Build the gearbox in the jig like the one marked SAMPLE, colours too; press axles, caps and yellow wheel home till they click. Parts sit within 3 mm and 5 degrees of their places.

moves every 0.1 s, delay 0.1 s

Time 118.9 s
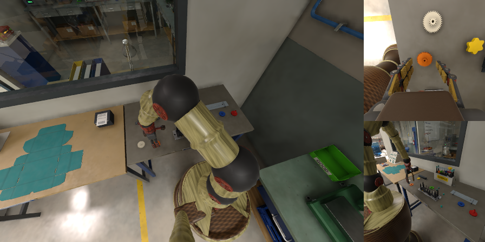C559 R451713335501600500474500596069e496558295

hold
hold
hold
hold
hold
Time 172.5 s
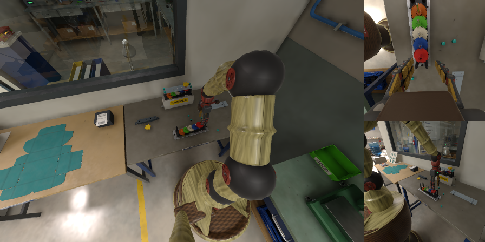C559 R542691379500600500473500596067e540548302

R530495541
R531502541500500500500
R531505540
R530508539
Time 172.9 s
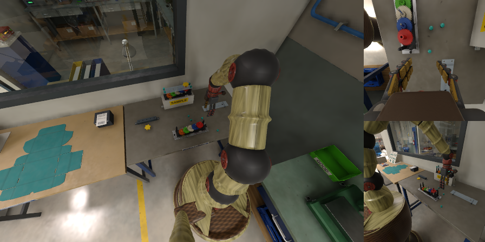C559 R555693396499600499473501596073e546554314

R530510539
R529514539
R528516539
R527518538
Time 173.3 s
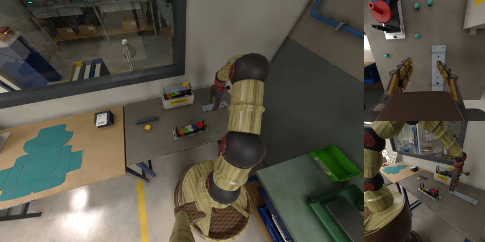C559 R566698411499600499473501596073e552565328

R525519535
R521520530
R516519522
R510516514
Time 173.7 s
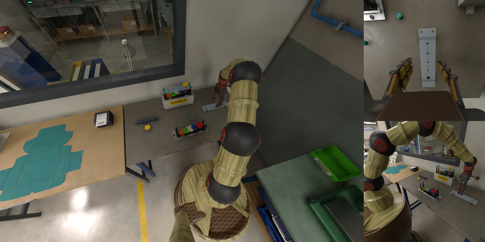C559 R576708424499600499473501596073e558578339

R504511506
R500506500
hold
hold
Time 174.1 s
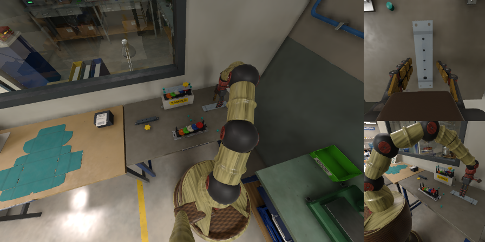C559 R577711426500600500473500596073e559581341

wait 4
R499498498
hold
hold
hold
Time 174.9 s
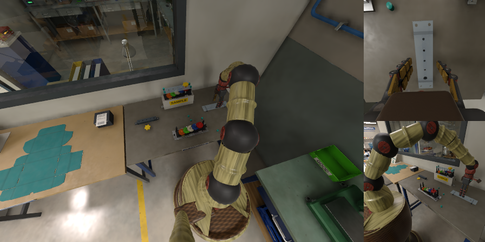C559 R577711426500600500473500596073e558581341

R499505499
R499512499
R499518498
R500518499500501500500
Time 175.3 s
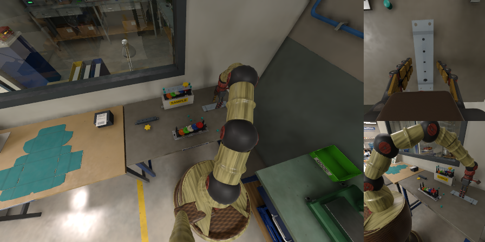C559 R577717426500600500473500596073e559584343

R500513498
R500506499
R499502498
hold
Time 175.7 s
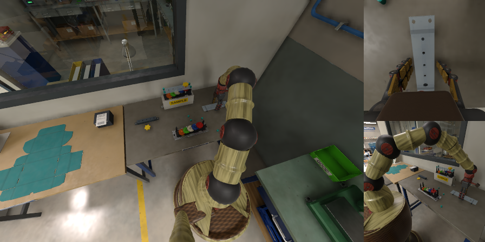C559 R577721426500600500474500597073e559587344

R499498499
R499498499500500500460
R500498499500500500460
R500498499501500500460
hold
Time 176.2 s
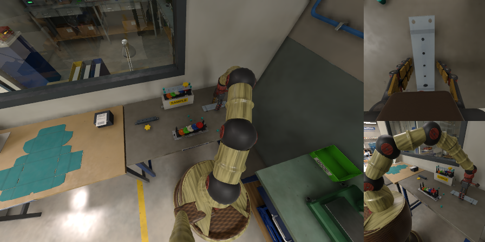C559 R577721426500600500474500597073e559587344

hold
R499498498500500500460
R499498499500500500460
R499498499500500500460
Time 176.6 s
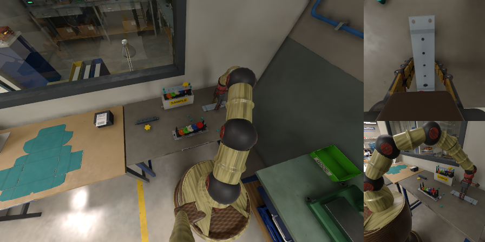C559 R577721426500600500474500597057e559587344

R499498499500500500490
R499498498500500500490
R500498498500500500490
hold
hold
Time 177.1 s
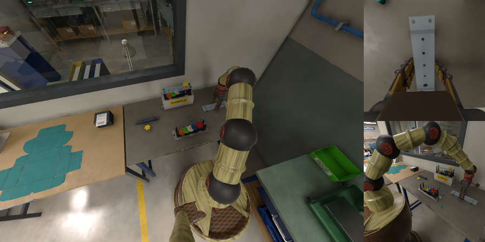C559 R577721426500600500474500597057e559586344

R499498499
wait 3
R499490498
R497480496
R490472489
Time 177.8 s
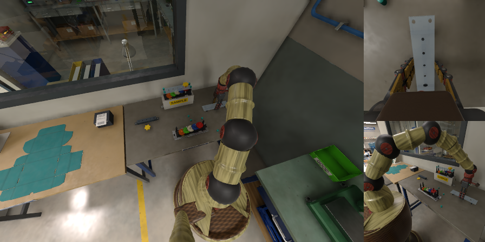C559 R576716425500600501474499597057e558584342

R482470480
R475471472
R470474467
R467477465
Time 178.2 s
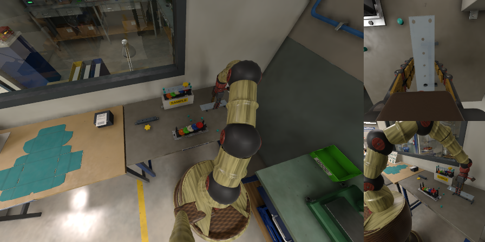C559 R567706415500600501474499597057e553570332

R466480464
R466481463
R466482462
R466483462
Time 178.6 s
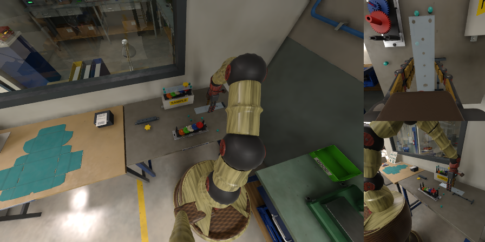C559 R553699400500600501474499597057e545559320

R465485462
R464487462
R465488462
R465490462
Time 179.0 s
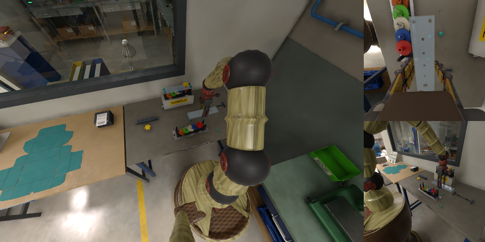C559 R538693384500600501474499597057e539551307

R465492462
R466495463
R468498466
R474504472
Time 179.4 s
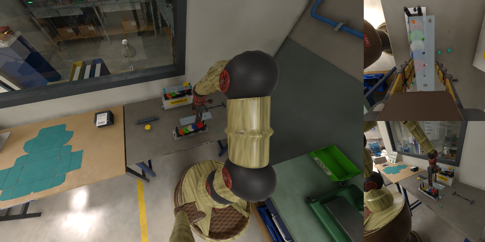C559 R523691369500600501474499597057e534546296

R481509479
R490511488
R497509496
R501504499
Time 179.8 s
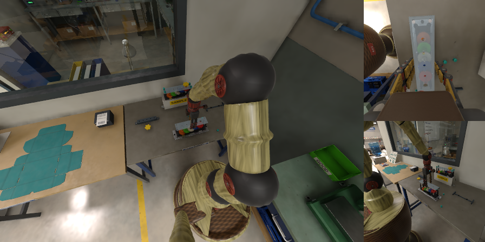C559 R517696363500600500474500597057e532547296

hold
R501498499
hold
hold
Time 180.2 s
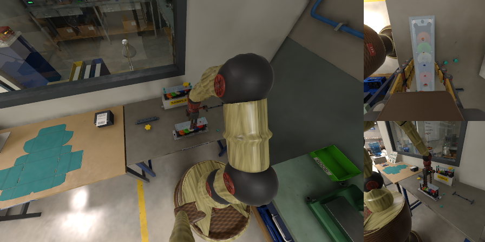C559 R517696363500600500474500597057e531547296

hold
R502499500
hold
hold
hold
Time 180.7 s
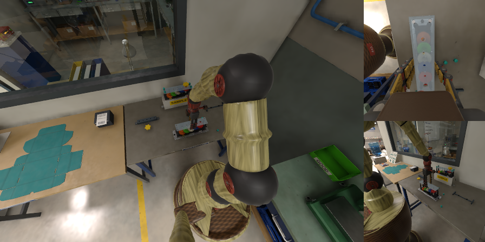C559 R518696364500600500474500597057e532547297

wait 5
R501499500
R501501500
R502502499
R502502499
